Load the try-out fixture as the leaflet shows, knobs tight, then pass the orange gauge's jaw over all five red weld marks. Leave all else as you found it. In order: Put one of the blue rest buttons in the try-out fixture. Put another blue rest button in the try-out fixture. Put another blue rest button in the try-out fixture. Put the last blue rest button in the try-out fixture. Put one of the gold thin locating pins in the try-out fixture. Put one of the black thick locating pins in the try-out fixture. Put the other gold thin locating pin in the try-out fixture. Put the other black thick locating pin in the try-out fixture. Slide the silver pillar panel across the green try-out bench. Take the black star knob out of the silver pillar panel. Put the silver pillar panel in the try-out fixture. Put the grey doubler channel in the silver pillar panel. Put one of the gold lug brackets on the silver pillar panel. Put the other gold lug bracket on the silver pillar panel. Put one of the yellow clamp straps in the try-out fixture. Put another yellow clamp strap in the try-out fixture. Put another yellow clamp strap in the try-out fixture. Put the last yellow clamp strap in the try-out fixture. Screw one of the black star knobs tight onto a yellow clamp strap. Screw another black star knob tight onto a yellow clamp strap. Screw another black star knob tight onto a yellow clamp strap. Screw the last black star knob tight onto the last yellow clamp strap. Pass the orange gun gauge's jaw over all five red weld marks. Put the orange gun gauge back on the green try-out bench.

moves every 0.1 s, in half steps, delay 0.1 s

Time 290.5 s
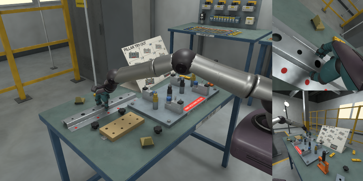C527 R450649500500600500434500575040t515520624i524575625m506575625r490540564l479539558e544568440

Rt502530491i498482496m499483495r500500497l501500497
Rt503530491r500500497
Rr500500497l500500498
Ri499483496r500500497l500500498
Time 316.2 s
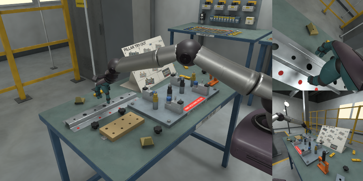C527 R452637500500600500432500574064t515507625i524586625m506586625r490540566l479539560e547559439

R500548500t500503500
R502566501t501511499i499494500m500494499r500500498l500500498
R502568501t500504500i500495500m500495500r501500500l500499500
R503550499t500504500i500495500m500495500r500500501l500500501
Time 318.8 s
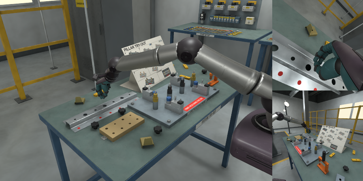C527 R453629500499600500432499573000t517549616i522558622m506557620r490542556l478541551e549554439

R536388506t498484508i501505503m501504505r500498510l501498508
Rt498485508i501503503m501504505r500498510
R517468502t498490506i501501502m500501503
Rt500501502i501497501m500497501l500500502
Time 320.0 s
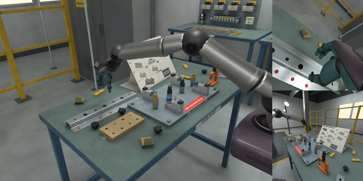C527 R454626500500600500432500573060t515509624i524585625m507583625r490540566l479539559e551552439

R485582494
R491552495
hold
hold
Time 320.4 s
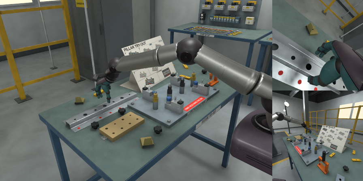C527 R452636500500600500432500573064t515507625i524587626m507586625r490540566l479539559e547558439

hold
hold
R504522500500498500500t500503500i500498500m500498500
R504546502t500504500i500499500
R504566500t501511500i500496500m500495500r500500498l500501499
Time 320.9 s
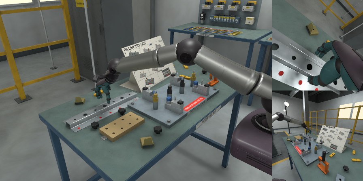C527 R452638500500600500432500573061t515509625i524586626m507585625r490540566l479539559e547559440

R502568501500500500500t500504500i500496500m500495500r500501500l500501500
R503550499t500504500i500496500m500495500r500500501l500500501
R503530499t499503500i500495500m500495500r500500501
Ri500495500m500495500
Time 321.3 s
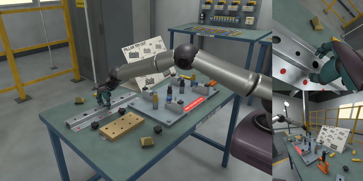C527 R452648500500600500431500573050t515515625i524581626m507579625r490540566l479539560e545564440

Rt500504500i500495500m500495500
Rt500504500i500494500m500499500
Rt500499500i500494500
R503500499t500506499i500497499m500496499l500500499
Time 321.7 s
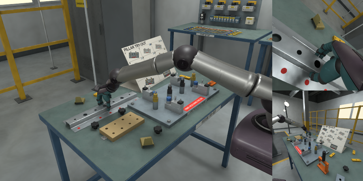C527 R452649500500600500432500573043t515517625i524575626m507576625r490540566l478539560e545564440

Rt501518496i499492498m499490497r500500497l501500498
Rt503530492i498487497m499486496l501500497
Rt503532491i498485497m499484496r500500497
Ri499484496m500484495r500500497l501500497
Rr500500497
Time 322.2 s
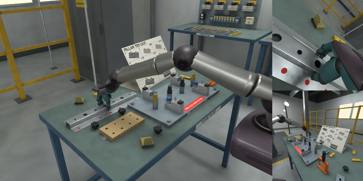C527 R452649500500600500431500573040t515520624i523575625m506575625r490540563l479539556e545564440

Ri499484497r500500497l501500498
Rt503531490m499484495r500500497l500500498
hold
R503496499r500501497l500501498
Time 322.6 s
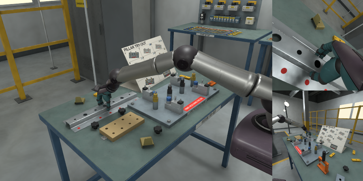C527 R452649500500600500432500573040t515520624i524575625m506575625r490540559l479539554e545564440

R503488499
R504464500
R504430500r499501499l500501499
R508380502
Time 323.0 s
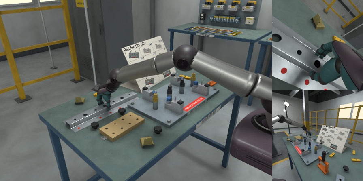C527 R452647500501600500432501573039t515520624i524574625m506574625r490541557l479540552e546563440

R512342502
R525346505t502515495i499490498m500490498r500501499l500501499
R531356506t500506499i499492498m500493499
R535388508t497483509i501503503m501504505r500499510l501498508
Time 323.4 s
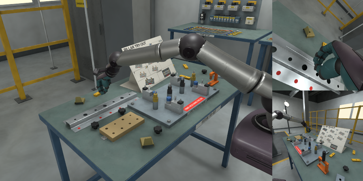C527 R454623500500600500432500573000t517550616i522558623m506555620r490542556l478542551e551551439

R528430504t498485509i501503503m501504505r500498510l501497509
R517468502t498489506i501501502m500502504
Rt500501502i501496501m500497501l500500502
Rt500505500i500495500m500495500
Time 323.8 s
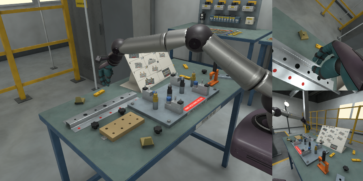C527 R458615501500600500431500573007t515537624i524559626m506558626r490540566l479539560e554546439

Rt500505500i500494500m500494500
R501506498t500489500i500508500m500509500
R496528498t500476500i500518500m500523500
R489558496t500471500i500524500m500529500
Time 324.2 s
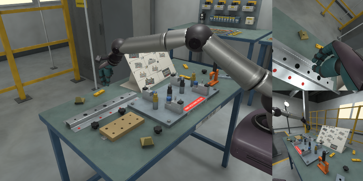C527 R457616501500600500432500573020t515530625i524564626m506565626r490540566l479539560e554546439

R482588495t500478500i499519500m500521500
R478604495i500514499
R479602493
R483580493
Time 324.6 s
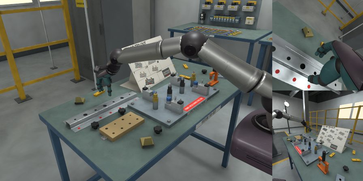C527 R454630500500600500432500573063t515508625i524585625m506586626r490540566l479539560e549554440

R491550495i500501500
hold
hold
hold
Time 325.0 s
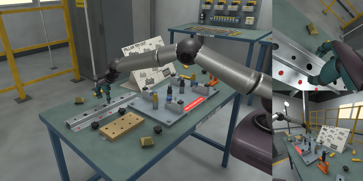C527 R452637500500600500431500573064t515507625i524587625m506586626r490540566l479539560e547558440

hold
hold
R502522501t500499499i500499500m500499499
R502546501t500506499i500496500m500496499r500500499l500500499
R502566501t500503500m500497500r500501500l501500500
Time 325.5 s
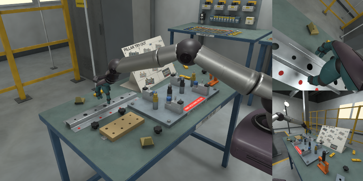C527 R452640500500600500432500573061t515509624i524585625m506584625r490540566l479539559e547560440

R503566499t500508500i500495500m500496500r500500499l500500499
R503550499t500504500i500495500m500496500r500500501l500500501
R503530499t500504500i500495500m500495500
Rt500504500i500495500m500495500
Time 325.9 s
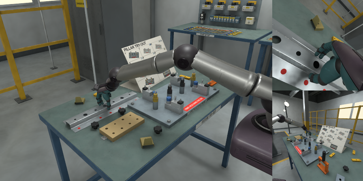C527 R452649500500600500431500573049t515515624i524579625m506579625r490540566l479539560e545564440

Ri500495500m500495500
Rt500504500i500495500m500495500
Rt499500500i500499500m500499500
Rt501512498i499495499m500495499r500500498l500500498
Rt502524495i499489498m500490497r500500497l501500497
Rt503531491i499485496m499486495r500500497
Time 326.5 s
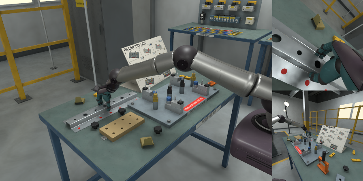C527 R452649500500600500432500573042t515518624i523575625m506575625r490540565l479539559e545564440

Ri499485497r500500497l501501497
Rt503531491i498483496m499484495r500500497
Rr500500497l500500498
Rr500500497l500500498
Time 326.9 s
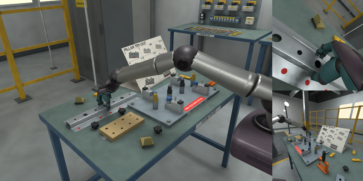C527 R452649500500600500431500573040t515519624i524574625m506574625r490540561l479540556e545564440

Rl500500498
Rr500501497l500501498
R504494500
R504488500
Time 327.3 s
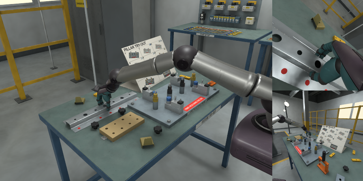C527 R452649500500600500431500573040t515519624i523574625m506574625r490541558l479541553e545564440

R504462500r500501498l500501498
R504430500
R508380502
R513344501i499485497r499502499
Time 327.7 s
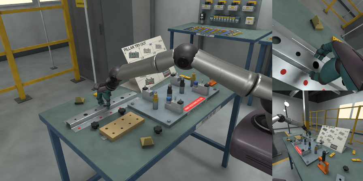C527 R452641500500600500431499573008t517540620i522562622m506563622r490542556l478541551e547560440

R524348502t501514495i500491498m500491498
R531358506i500493499m500493500
R536388506t497484508i501504503m501504505r500497510l501497509
Rt497485508i501504503m501504505
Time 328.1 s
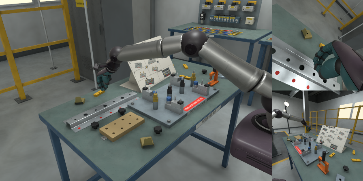C527 R456618500500600500432500573000t517547618i523558623m506556622r490542558l478540553e553548439

R517468502t498490506i501501502m501501503
Rt500501502i500498501m500497501r500500503
Rt500505500i500496500m500496500
Rt500506500i500495500m500495500
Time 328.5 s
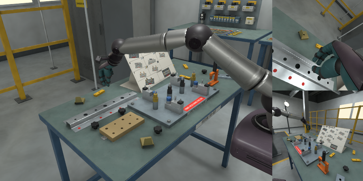C527 R458615501500600500431500573004t515538625i524559625m506556625r490540566l479538560e554546439

R501506498t500489500i500508500m500510500
R496528498t500475500i500519500m500523500
R490556497t500472500i500526500m500529500
R482588495t500478499i500520500
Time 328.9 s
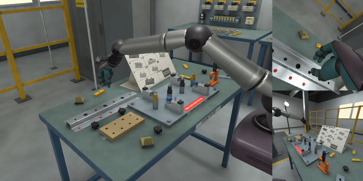C527 R457618501500600500432500573042t515519625i524575626m507576625r490540566l479539560e553548439

R478602495m500510500
R478600495
R484580496t500498500
R493548496
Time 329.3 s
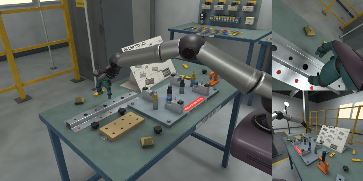C527 R453634500500600500431500573064t515507624i524586626m507586625r490540566l479539560e548556440

hold
hold
hold
R503500499
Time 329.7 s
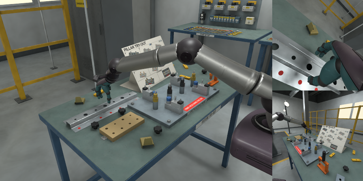C527 R453637500500600500431500573064t515507624i524586626m507586625r490540566l479539560e548558440

hold
R502508501t500503500m500499500
R502530501t500509500i500497500m500496500r500500499l500501499
R502552501t500503500i500499500m500499500r500501500l500501500
R502568501t500509500i500495500m500495500r500500498l500501499
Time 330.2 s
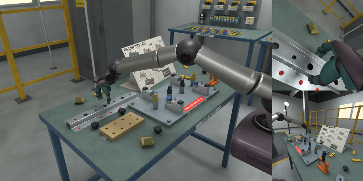C527 R452640500500600500432500573056t515513624i524584626m507584625r490540566l479539559e547560440

R503562499t500504500m500495500r500500501l500500501
R503546499i500495500m500495500r500500501
R503524499t500503500i500495500m500495500r500500501
Rt500503500i500495500m500495500
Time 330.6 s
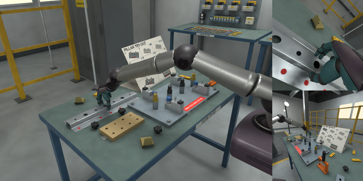C527 R452649500500600500431500573046t515517624i524579626m507578625r490540566l478539560e545564440

Rt500499500i500494500m500495500
Ri500494500m500499500
Rt500505499i500497499m500497499l500500499
Rt501518497i499492498m499492497r500500497l501500497
Rt502529493i498487497m499486496
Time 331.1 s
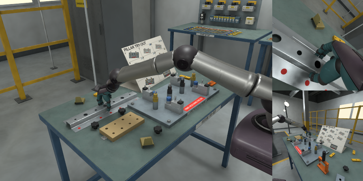C527 R452649500500600500432500573042t515518624i524575625m507575625r490540565l478539559e545564440

Rt503531491i498484496m499485495r500500497l501500497
Rt503531491i498483496m500484495r500500497l501500497
Ri499483496
Rr500500497l500500498
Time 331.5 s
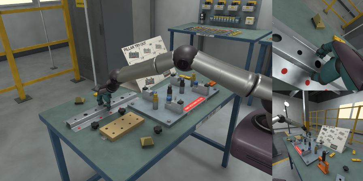C527 R452649500500600500431500573040t515519624i523574625m507574625r490540561l479539555e545564440

Rm499484495r500500497l500500498
hold
Rr500501497l500501498
R503494499
R504482500
